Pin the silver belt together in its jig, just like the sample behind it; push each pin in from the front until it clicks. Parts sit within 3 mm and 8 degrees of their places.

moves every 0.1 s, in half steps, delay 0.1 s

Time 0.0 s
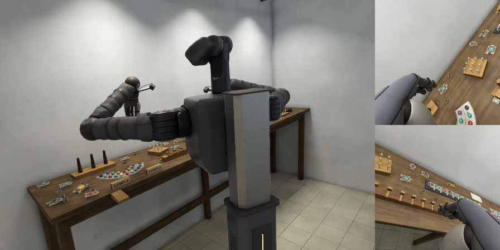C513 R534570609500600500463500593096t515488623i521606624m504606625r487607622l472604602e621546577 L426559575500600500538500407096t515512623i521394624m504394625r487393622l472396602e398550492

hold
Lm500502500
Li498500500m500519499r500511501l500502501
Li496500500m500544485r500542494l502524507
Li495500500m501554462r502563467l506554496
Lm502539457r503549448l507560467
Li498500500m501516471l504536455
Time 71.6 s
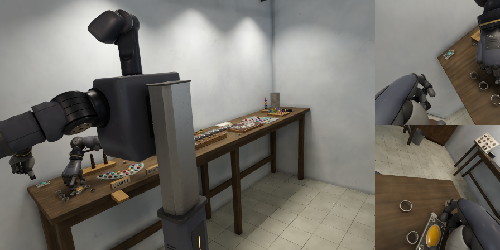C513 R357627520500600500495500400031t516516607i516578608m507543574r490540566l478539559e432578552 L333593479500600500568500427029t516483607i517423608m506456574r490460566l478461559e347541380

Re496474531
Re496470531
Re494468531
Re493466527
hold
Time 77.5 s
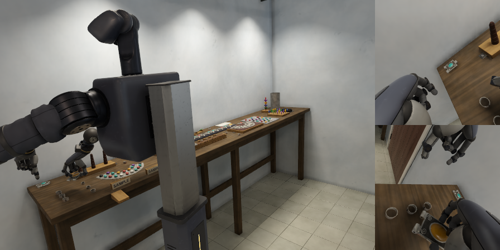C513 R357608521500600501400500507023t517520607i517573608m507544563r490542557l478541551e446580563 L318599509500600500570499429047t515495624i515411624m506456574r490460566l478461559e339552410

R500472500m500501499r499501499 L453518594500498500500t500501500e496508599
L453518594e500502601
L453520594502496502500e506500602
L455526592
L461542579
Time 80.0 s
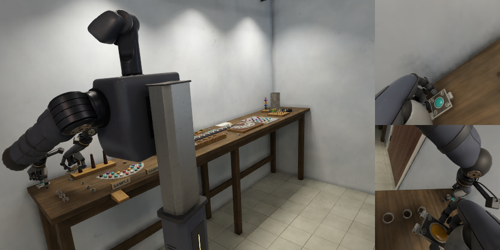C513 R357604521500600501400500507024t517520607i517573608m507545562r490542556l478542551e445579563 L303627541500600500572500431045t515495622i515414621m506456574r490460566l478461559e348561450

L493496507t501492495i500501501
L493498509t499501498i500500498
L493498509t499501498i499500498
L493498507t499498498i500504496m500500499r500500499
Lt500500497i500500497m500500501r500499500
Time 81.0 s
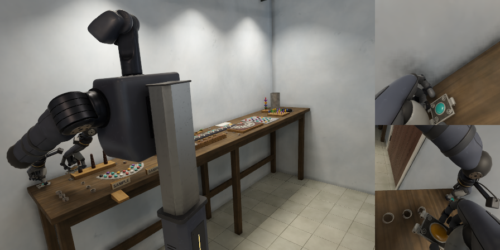C513 R357604521500600501400500507024t517520607i517573608m507545562r490542556l478542551e445579563 L301629543500600500572500431031t515485610i516424608m506456573r490460565l479461559e350561455

L502516500t501499497
L502512500
hold
hold
Lt500498499i500504500
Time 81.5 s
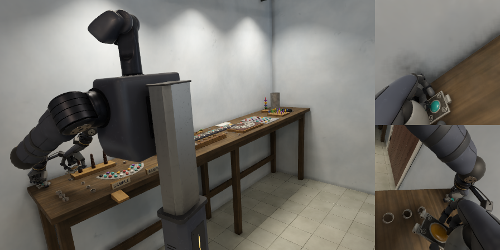C513 R357604521500600501400500507024t517520607i517573608m507545562r490542556l478542551e445579563 L301632543500600500572500431030t516484607i516421607m506456574r490460566l478461560e351562456

Lt501496499i501505500
R500498500 Lt501495499
Lt501495500i501505500
Lt500501500i500500501
Lt499500500i500502500m500500499r500500499
Lt500497499i500504499m500500497r500500497l501500498
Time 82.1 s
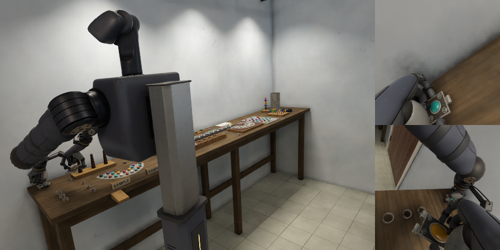C513 R357604521500600501400500507024t517520607i517573608m507545562r490542556l478542551e445579563 L301632543500600500572500431025t517481606i517426607m506456574r490460566l478461560e351562456

Lt500494499i500506498
Lm500500497r500500497l501500497
Lt501494499i501506499m500500497r500500497
L500500500m500500497r500500497l500500498
Lm500500497r500500497l500500498
Lm500500497r500500497l500500498
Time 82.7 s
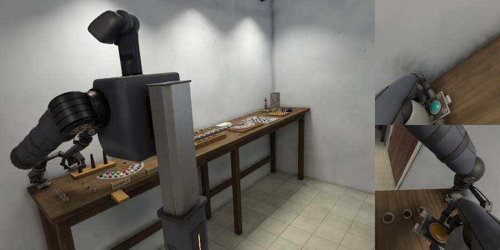C513 R357604521500600501400500507024t517520607i517573608m507545562r490542556l478542551e445579563 L301632543500600500572500431023t517479606i517427607m506456569r490460561l479460556e351562456

R502500504500502500500
R509500521500514500500 Lm500500497r500499498l500499498
R519500544500526500500
R528502565500536500500
R533502577500544500500 L500496500m500499498r499499498l500499498
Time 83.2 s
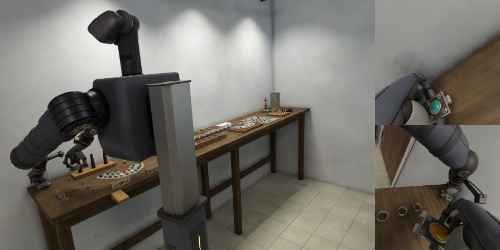C513 R360604529500600500403500524024t517520607i517573608m507545562r490542556l478542551e449580565 L301632543500600500572500431023t517479606i517427607m506456564r490459558l479459553e351562456

R536502584500550500500 L500474500e487484490
R539502588500552500500 L500446500
R536502584500550500500e534498516 L505420495r500498499
R533502577500546500500 L513408488500502500500
R528500565502538500500 L529412472500504500500
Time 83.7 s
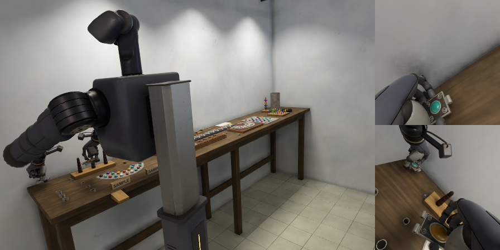C513 R369605550500600500421500562024t517520607i517573608m507545562r490542556l478542551e459581569 L302619543500600500572500431023t517479606i517427607m506455563r490457556l478459551e345556449

R522502548502530498500 L547428458
R513500527 L562454444500504498500
R505498507500506500500 L571476435500506498500e484498419
L574492433500506498500e490502421
L573498437500506498500e498508430
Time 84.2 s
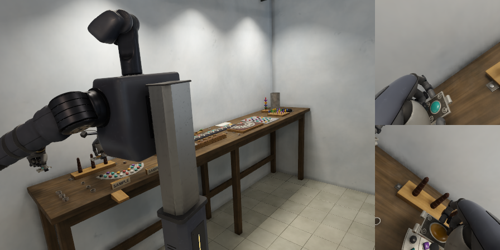C513 R373605559500600500434500575024t517520607i517573608m507545562r490542556l478542551e461581570 L316605529499600501569501428023t517479606i517427607m506455563r490457555l478459551e340555428

L564502448498506498500e501508441
L548500460e501502460
L527502477500502498500e501500478
hold
hold
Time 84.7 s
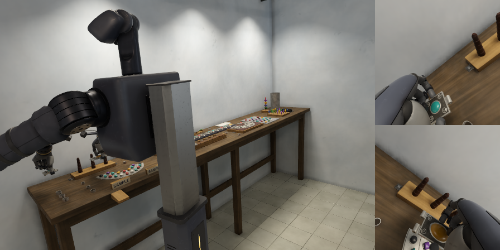C513 R373605558500600500434500575024t517520607i517573608m507545562r490542556l478542551e461581569 L329605519500600501567500426023t517479606i517427607m506455563r490457555l478459551e340556419

hold
hold
B500500504
B500500511
B500500521
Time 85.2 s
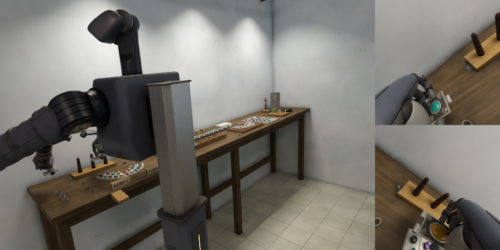C513 R373605558500600500433500574024t517520607i517573608m507545562r490542556l478542551e460581569 L328605518500600500567500426023t517479606i517427607m506455563r490457555l478459551e340556418

R498500498 B500500529
L500500496 B500500537
L500500496 B500500544
R500498498 B500500552
B500500558
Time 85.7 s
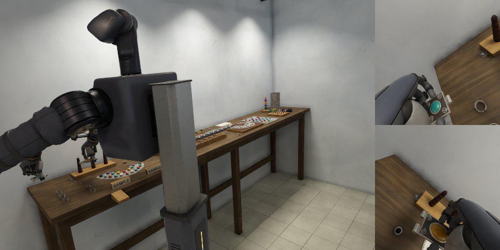C513 R358605543500600500423500563024t517520607i517573608m507545562r490542556l478542551e443581568 L321605497500600500578500437023t517479606i517427607m506455563r490457555l478459551e348556400

R500498498 L500500498 B500500563
R500498498500498500500 B500500568
R500498498 B500500573
L502498498 B500500577
B500500580
